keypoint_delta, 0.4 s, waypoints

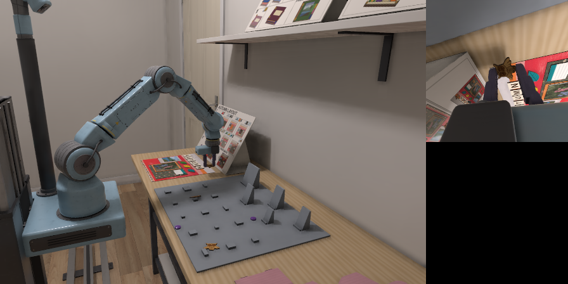R 0 483 1315, 0 100 -1, -94 0 -34, 30. Base. Camera 541, 0 28 96, 100 0 0

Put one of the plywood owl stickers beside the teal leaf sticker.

R478507537494500483505500519 B500501500
